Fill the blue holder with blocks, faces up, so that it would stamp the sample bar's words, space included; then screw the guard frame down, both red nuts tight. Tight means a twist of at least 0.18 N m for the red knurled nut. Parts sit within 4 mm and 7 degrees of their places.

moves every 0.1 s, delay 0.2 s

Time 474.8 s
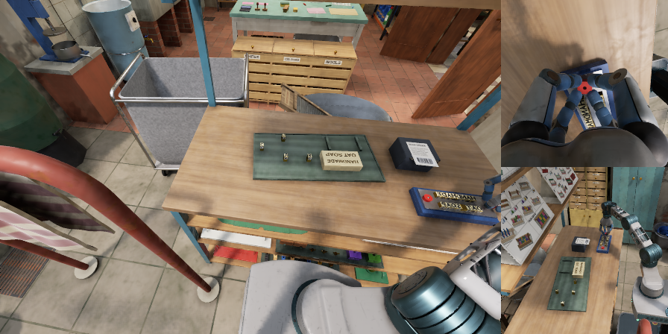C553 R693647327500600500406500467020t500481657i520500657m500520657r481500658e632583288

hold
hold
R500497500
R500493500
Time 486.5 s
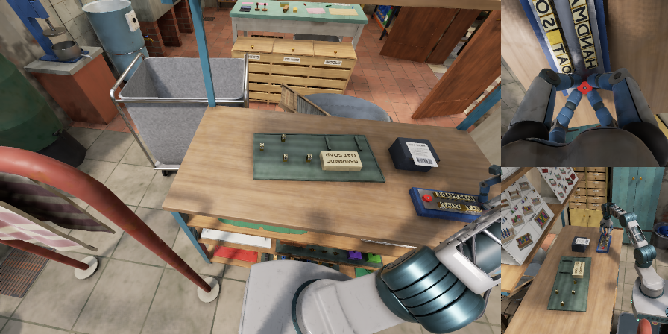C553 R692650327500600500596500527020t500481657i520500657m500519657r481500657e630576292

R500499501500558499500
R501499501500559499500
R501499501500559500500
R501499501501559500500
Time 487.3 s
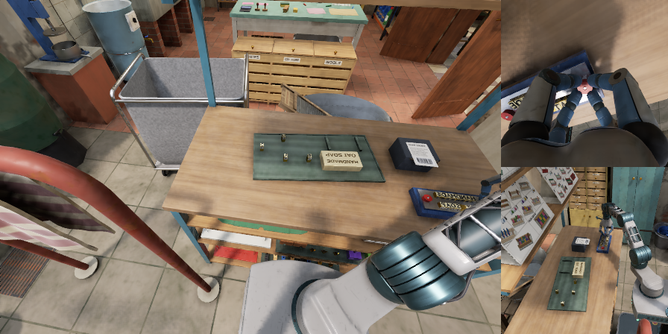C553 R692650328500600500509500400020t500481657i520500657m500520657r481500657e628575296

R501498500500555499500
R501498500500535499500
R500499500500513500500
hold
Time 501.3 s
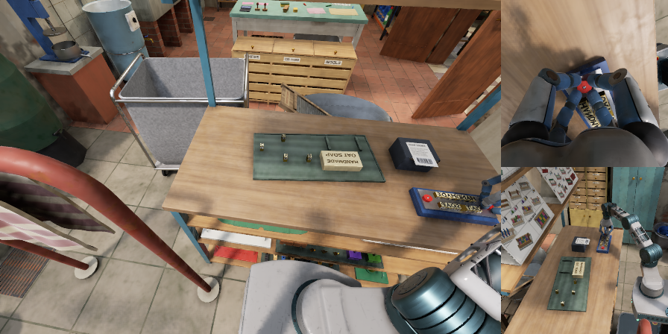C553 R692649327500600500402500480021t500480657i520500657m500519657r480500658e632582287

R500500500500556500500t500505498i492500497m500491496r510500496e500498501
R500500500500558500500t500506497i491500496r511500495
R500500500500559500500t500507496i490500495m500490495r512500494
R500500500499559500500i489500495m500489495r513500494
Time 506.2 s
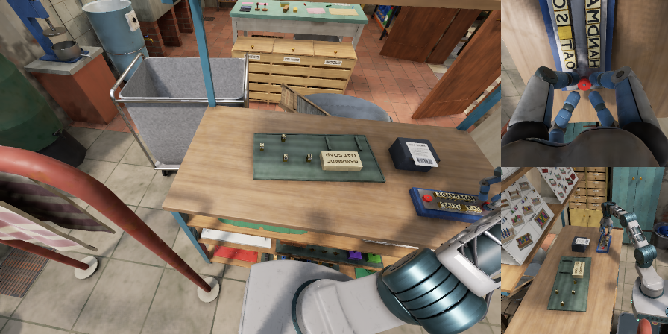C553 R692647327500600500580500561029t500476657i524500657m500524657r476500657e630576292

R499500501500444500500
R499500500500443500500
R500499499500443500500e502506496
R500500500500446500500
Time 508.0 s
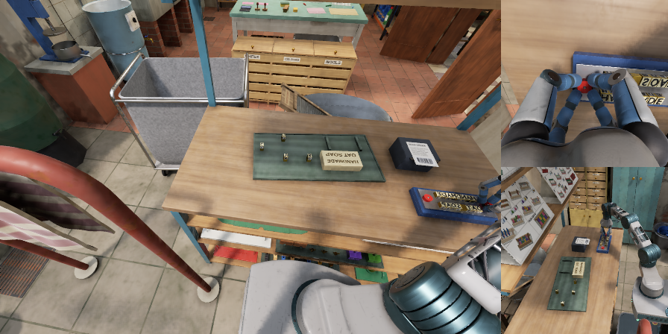C553 R692649327500600500435500576022t500480658i521500658m500521658r480500658e632580288

R500500500500504500500t500516491i477500487m500476486r522500487
R500500500500523500500t500515492i478500488m500477487
R500501500500544500500t500512494i482500491m500480490r517500491
R500501500500554500500t500508497i488500495m500486494r511500495e499497501
R500500500500556500500t500504499i494500498m500492497r505500498
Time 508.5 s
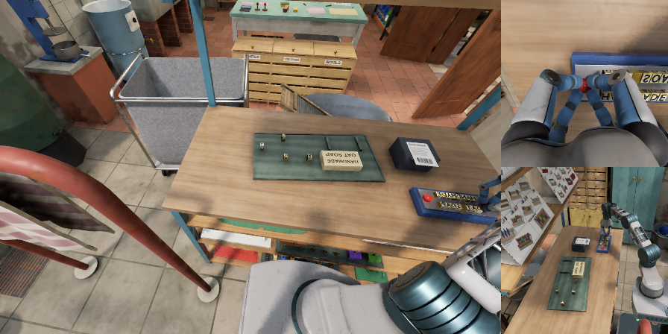C553 R692649327500600500446500584017t500483656i518500656m500518657r483500656e632579288

R500501500500556500500
R500501501500556500500i493500497
R500501500500556501500
R500501500500556501500e500500502
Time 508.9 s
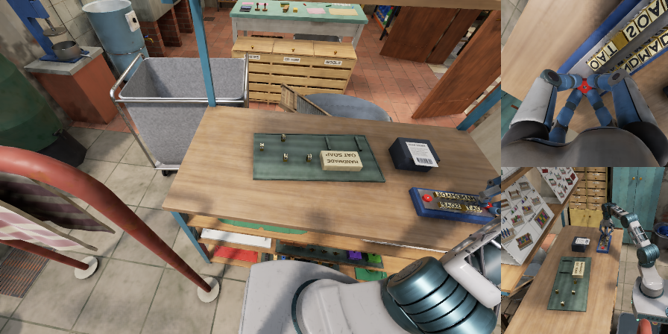C553 R692649327500600500524500597019t500482658i519500657m500519658r482500657e631578289

R500501500500556500500
R500501500500556500500
R500501500500556500500
R500501500500552500500
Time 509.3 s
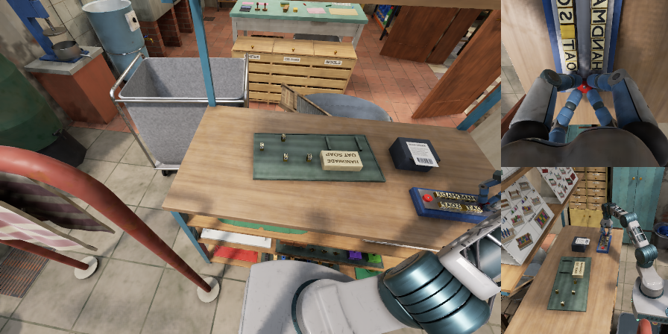C553 R692649327500600500588500548019t500481658i519500657m500519658r481500657e630576291

R500500500500533500500
R500500500500512500500
hold
hold
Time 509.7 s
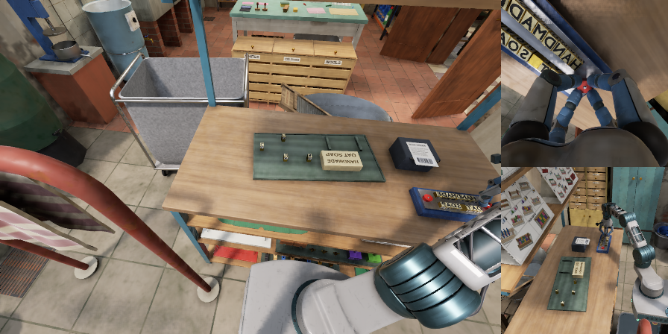C553 R692649327500600500598500480019t500481658i519500657m500519658r481500657e629575293

R500501500500508500500e502501498
R500501500500515500500
R500501500500518500500
R500500500500518500500
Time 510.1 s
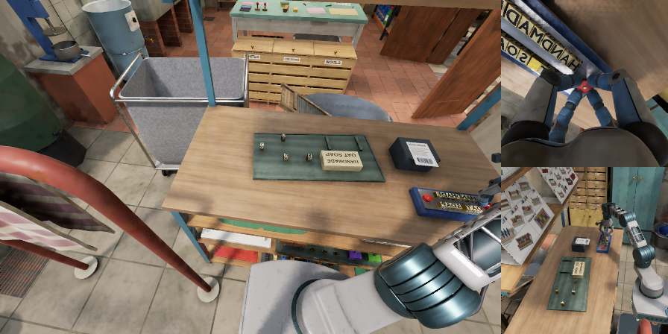C553 R692649327500600500597500474019t500482658i519500657m500519658r481500657e630575292

R500500500500518500500
R500501500500519500500
R500501500500519500500
R500500500500518500500
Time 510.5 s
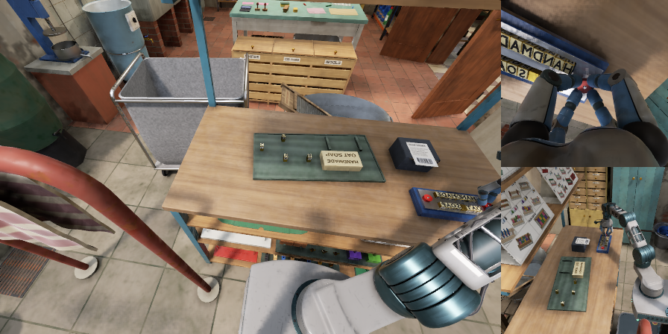C553 R692649327500600500587500450019t500482658i519500657m500519658r481500657e629575293

R500500500500518500500
R500501500500518500500
R500501500500518500500
R500500500500518500500
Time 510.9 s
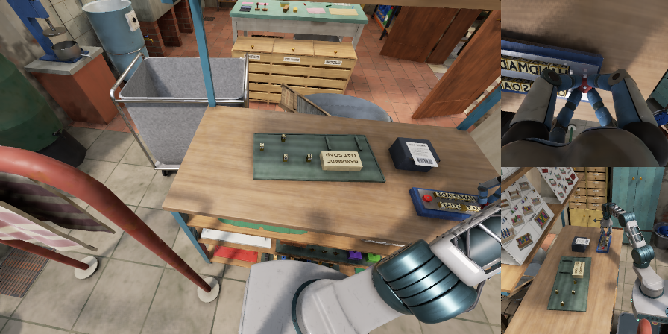C553 R692649327500600500569500428019t500482658i519500657m500519658r481500657e629575294

R500500500500518500500
R500501500500518500500
R500501500500518500500
R500500500500518500500
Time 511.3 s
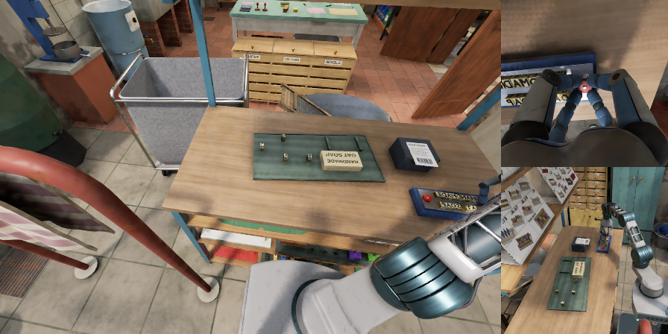C553 R692649327500600500548500412019t500481658i519500657m500519658r481500657e628574294

R500500500500519500500
R500501500500519500500
R500501500500518500500
R500500500499518500500
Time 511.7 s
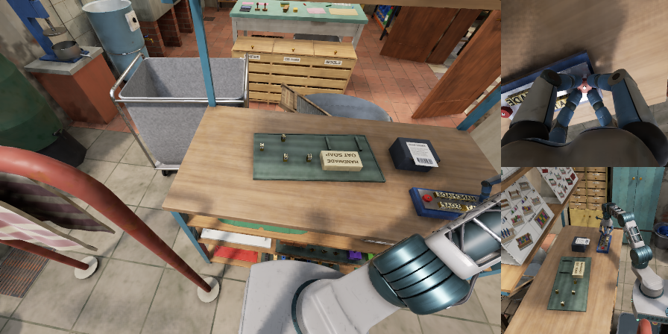C553 R692649327500600500522500402019t500481658i519500657m500519658r481500657e628574295

R500500500499518500500e502502499
R500501500500519500500
R500501500501519500500
R500500500500518500500
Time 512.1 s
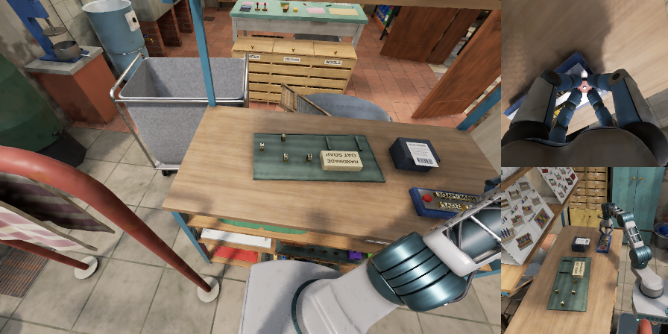C553 R692649327500600500495500400019t500482658i519500657m500519658r481500657e628574295

R500500500500518500500
R500501500500518500500
R500501500500514500500
R500501500500509500500
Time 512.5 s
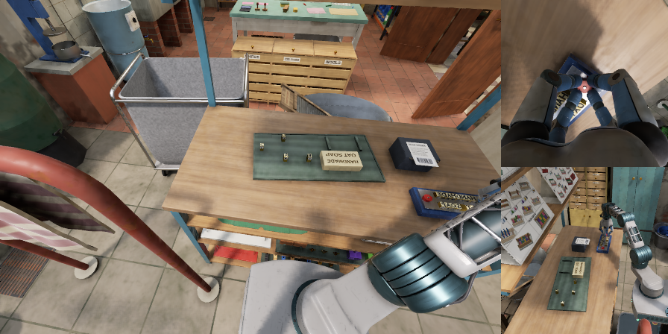C553 R692649327500600500468500405019t500482658i519500657m500519658r481500657e628574296

R500501500500507500500
R500501500500507500500
R500501500500507500500
R500501500500506500500
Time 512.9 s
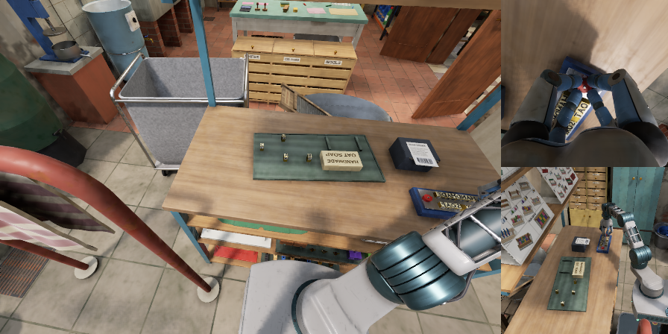C553 R692649327500600500454500411019t500482658i519500657m500519658r481500657e628574296

R500501500500506501500
R500501500500507501500
R500502500500507500500
R500502500500506500500
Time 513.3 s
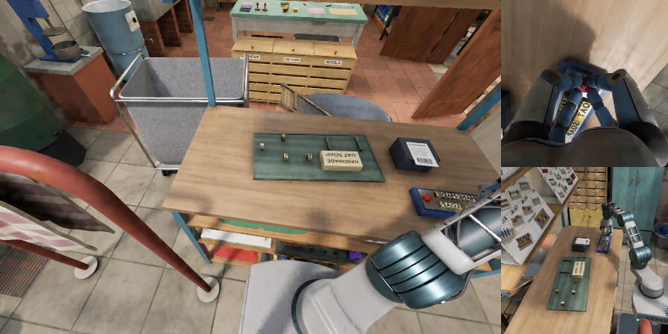C553 R692649327500600500446500416019t500482658i519500657m500519658r482500657e628574296

R500502500499506500500
R500502500499507500500
R500502500500511500500
R500503500500515500500
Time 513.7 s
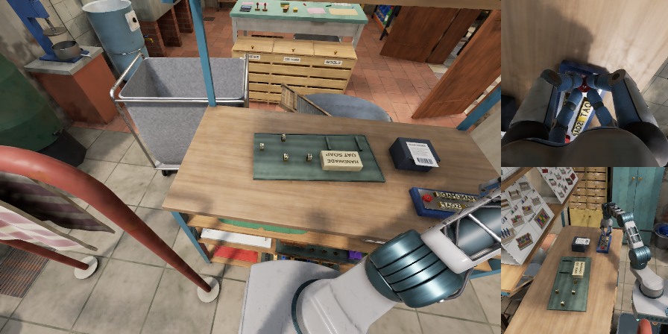C553 R692649327500600500438500421018t500482657i518500657m500519658r482500657e628575297

R500503500500510500500
hold
hold
R500500500500500500500
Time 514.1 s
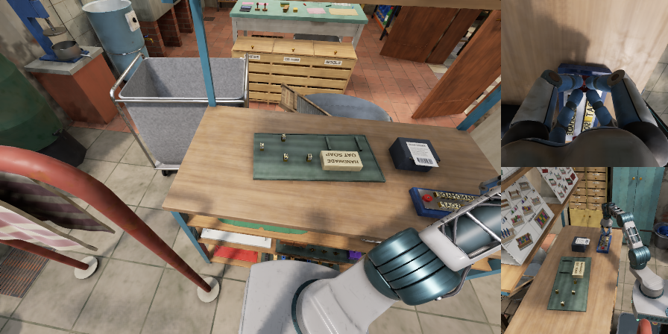C553 R692649327501600500426500433014t500483657i515500656m500517657r484500656e627574297

hold
Rt500504498i496500498m500494497r504500498
Rt500504498i496500498m500495498r504500498
R500500500500500500500t500504498i495500498m500494497r505500498
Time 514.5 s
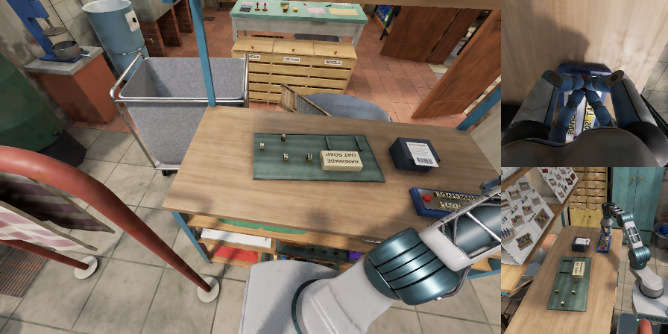C553 R692648327501600500426501433008t500486655i513500655m500513655r486500655e627574297

Rt500504498i494500497m500493496r506500497
Rt500505498i493500497m500492496r507500496
Ri492500496m500491496r509500496
Rt500506497i491500495m500490495r510500495
R500502500500499500500t500504498i493500496m500492496r507500496
R500504501500498501500t500498500i501500499m500501499r500500499
R500504501500491501500t500491502i510500502m500509502r492500502
R500504501500481500500t500489502i512500503m500512502r489500502
R500501501500469500500t500488503m500513503r488500503
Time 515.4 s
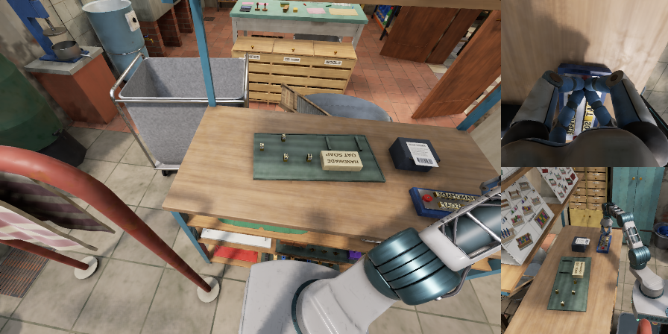C553 R692648327500600500427500432008t500486655i513500654m500513655r486500655e627574297

R500496499500458500500t500495501m500514504
R501494499500452500500t500499500m500508502r498500500
R499496500500451500500m500501501
R500499501500450500500m500498500r501500500
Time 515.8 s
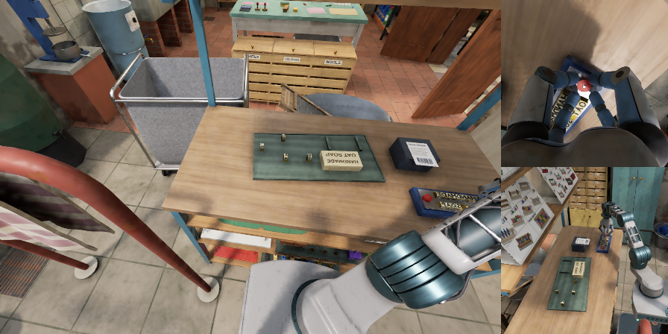C553 R692648327500600500469500405033t500475658i524500657m500526657r475500657e627574296

R500500500500450500500
R500503500500457500500
R500507500500468500500m500499500
R500507500500481500500
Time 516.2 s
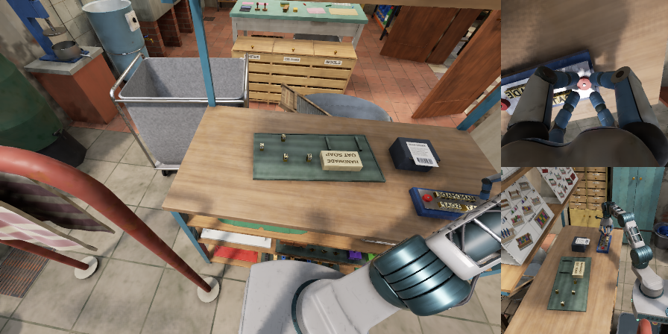C553 R692647327500600500541500409032t500475657i524500657m500525658r475500657e628574295

R500503500500492500500
hold
R500500500
Rt500501500i499500500m500498500r501500500
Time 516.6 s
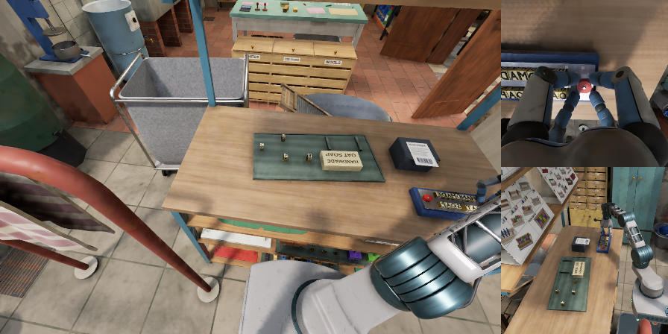C553 R692649327500600500562500421031t500475657i524500657m500525658r475500657e629575295

Rt500505500i495500500m500494500r505500500
hold
Rt500505500i495500500m500494500r505500500
Rt500505500i495500500m500499500r505500500
Rt500501499i498500499m500497498r502500499
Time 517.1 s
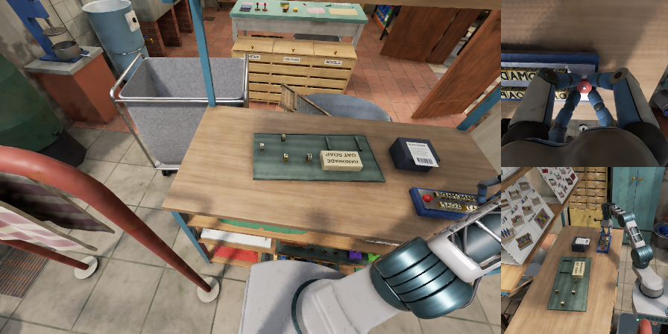C553 R692649327500600500561500421023t500479657i521500657m500521658r479500657e629575295

Rt500509495i486500493m500484492r514500493
Rt500516491i475500485m500472484r525500485
Rt500520488i469500479m500467479r531500479
Rt500519489i471500481m500469480r530500481
Rt500511494i481500488m500477486r520500488
Rt500511494i481500488r519500488
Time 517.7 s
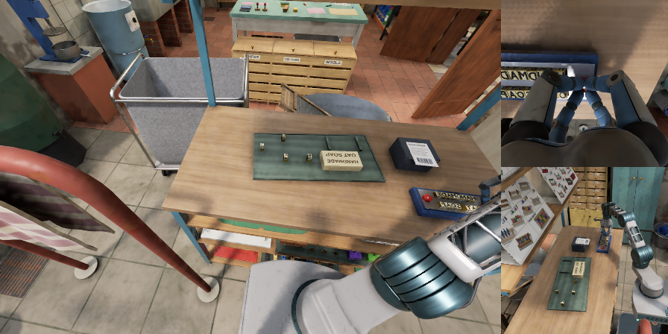C553 R693649327500600500561500421006t500487654i512500654m500512654r487500654e629575295

Rt500512493i480500487m500479486r521500487
Ri479500486m500478485r522500486
R499503500500504500500t500513492m500477484r523500485e502501496
R499503500500512500500t500514492i477500485m500476484e501501497
R500503500500517501500i477500484m500475483r524500484
R500503501500519501500
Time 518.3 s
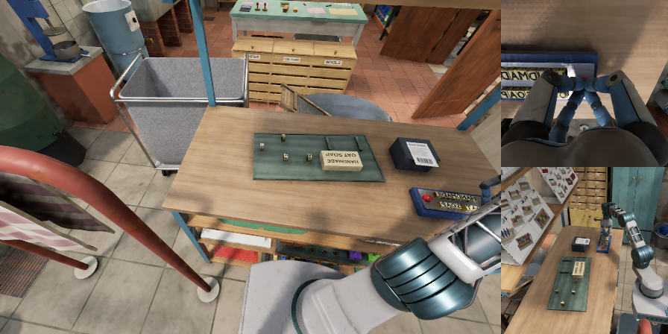C553 R693649327500600500559500419007t500487654i512500654m500512655r487500654e629575294

R499503500500520500500
R499503501500520500500
R499503501500517500500
R499503501500512500500
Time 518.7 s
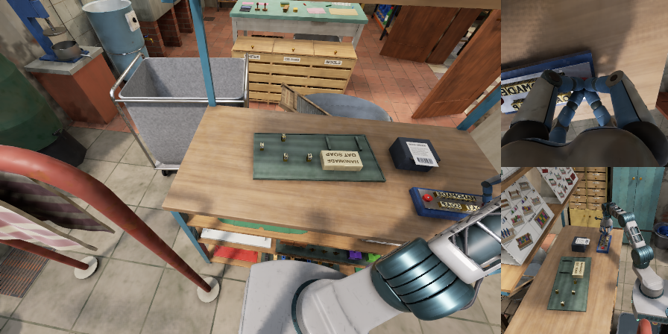C553 R692648327500600500537500407006t500487654i512500654m500512655r487500654e629575294

R500500500500500500500
hold
hold
hold
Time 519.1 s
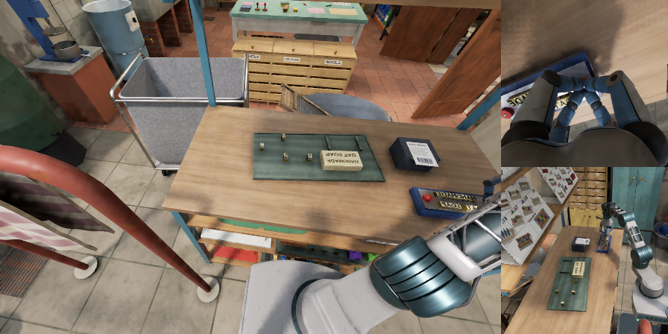C553 R692648327500600500525500403006t500487654i512500654m500512655r487500654e628574295

hold
R500500501500501500500
R500500501500506500500
R500500500500512500500
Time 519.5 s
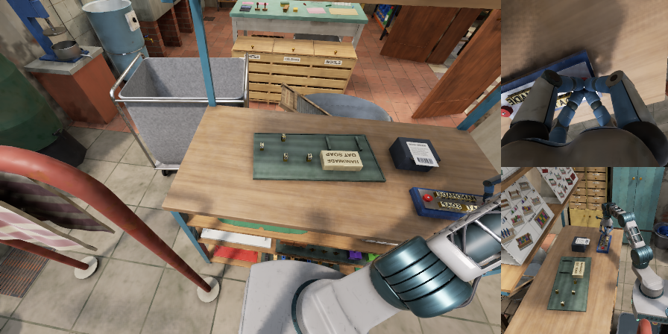C553 R692648327500600500525500403006t500487654i512500654m500512655r487500654e628574295

R500500500500516500500
R500500500500516500500
R500500500500511500500
hold
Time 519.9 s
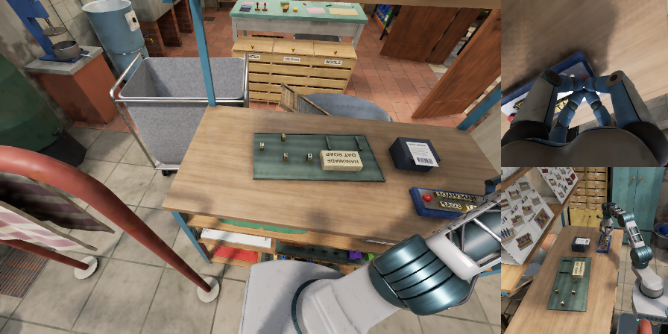C553 R692648327500600500509500400006t500487654i512500654m500512655r487500654e628574295

hold
Ri477500484m500476483
Rt500508495i484500490m500484489r516500490
Rt500498500i500500498m500500498r501500498
Rt500490503i511500503m500511503r490500503
R500500501t500488504i513500504m500514504r488500504
Rt500489504m500511504
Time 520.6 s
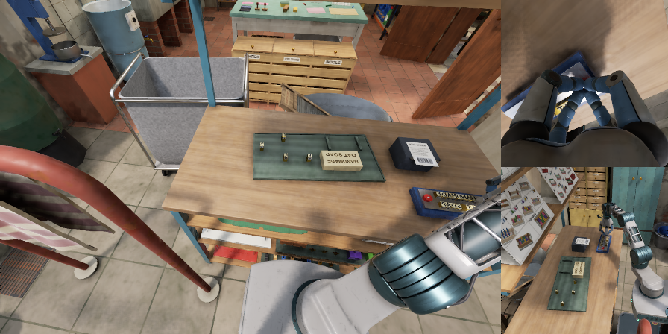C553 R692648327500600500503500400007t500486654i512500654m500512654r487500654e628574295

R500500500500501500500t500496501m500505501
Rt500500499i502500500r498500500
Rt500501500
Rt500501500
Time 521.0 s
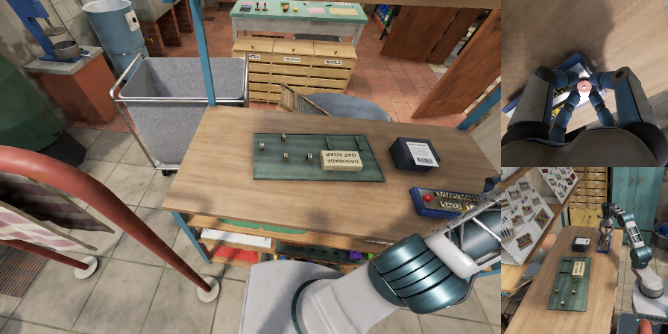C553 R692648327500600500502500400031t500474658i524500658m500524658r476500658e628574295

hold
R500498500
R500489500
R499478500500499500500
R493469499500495500500
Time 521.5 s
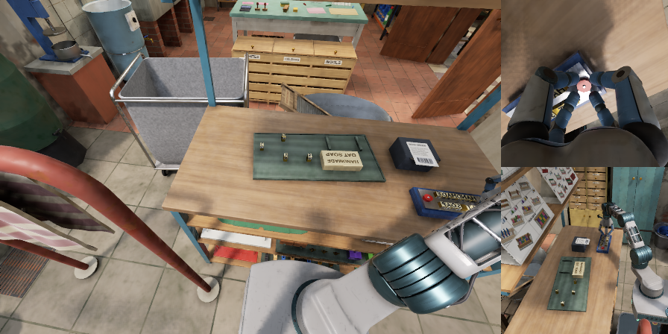C553 R692648327500600500501500400030t500475658i525500657m500524657r475500657e628574295

R486464498500491500500
R472467497500484500500
R459473496499478501500
R451478494499474501500e462467481
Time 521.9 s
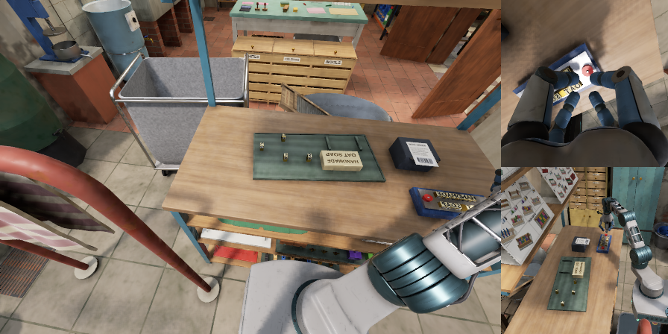C553 R688634327501600500511500401030t500475658i525500657m500524657r475500657e625570294

R449481494500473501500
R454485493500477501500
R461488495499483501500
R472491497499489501500
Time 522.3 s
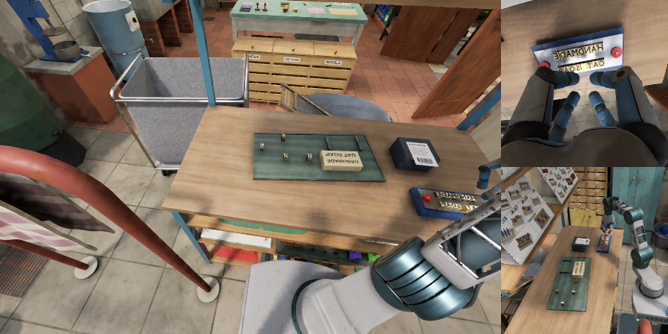C553 R668625325501600500547500412030t500475658i525500657m500524657r475500657e609556287

R481494498500494501500
R490497499500497501500
hold
hold
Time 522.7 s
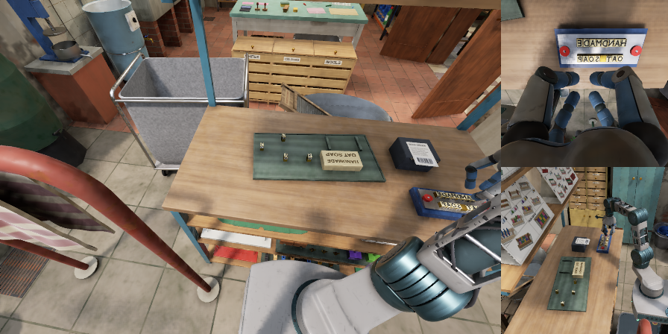C553 R657622323501600500559500419030t500475658i525500657m500524657r475500657e598551282

hold
Rt500494500i506500500m500506500r494500500
Rt500482500i517500500m500518500r483500500
Rt500472500i528500500m500529500r472500500
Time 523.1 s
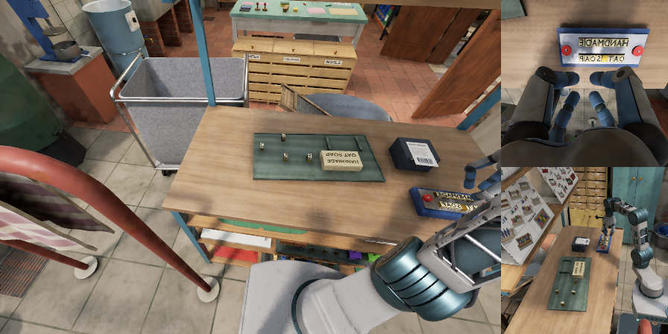C553 R657622323500600500560500420031t500475658i525500657m500525657r475500657e598551282

Rt500466500i535500500m500536500r465500500
Rt500464500i538500500m500538500r462500500
Rt500464499i539500499m500539499r461500499
Rt500472499i527500500m500527500r472500500
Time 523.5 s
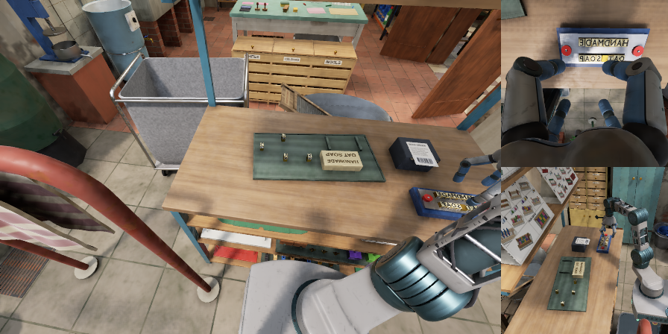C553 R657622323500600500559500420098t500441658i557500658m500557658r443500658e598551282

Ri518500499m500518499r482500499
hold
hold
hold
